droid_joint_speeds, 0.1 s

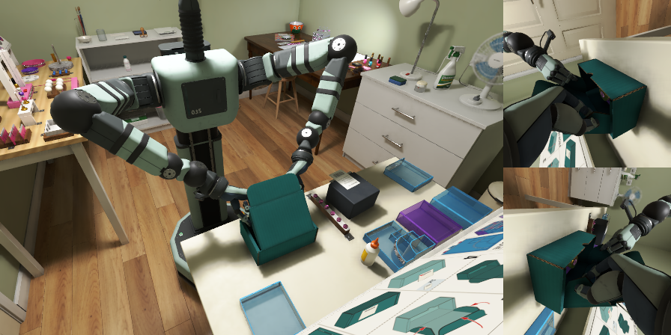R joints 112 26 39 117 -11 25 -136, 516 -2 91, 77 10 -63, -12 99 2, 0, tips 14 31 103, 15 42 105, 5 37 53, -8 36 47. L joints 126 44 15 124 -23 16 -147, 510 150 97, 79 -1 -61, 0 100 -1, 0, tips 11 -30 105, 15 -40 104, 5 -38 53, -8 -36 47. Torso joints 740. Base. Camera 946 -196 670, -71 31 -63, 41 91 0

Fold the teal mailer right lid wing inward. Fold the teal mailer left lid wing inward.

[-0.06, -0.03, -0.01, 0.02, -0.02, 0.15, 0.00, 1.00, 0.000, 0.000, 0.000, 0.000, 0.000, 0.000, 0.000, 0.000, 0.000, 0.000, 0.000, 0.000, -0.07, 0.01, 0.00, 0.07, -0.06, 0.18, -0.09, 1.00, 0.000, 0.000, 0.000, 0.000, 0.000, 0.000, 0.000, 0.000, 0.000, 0.000, 0.000, 0.000, 0.000, 0.000, 0.000, 0.00]
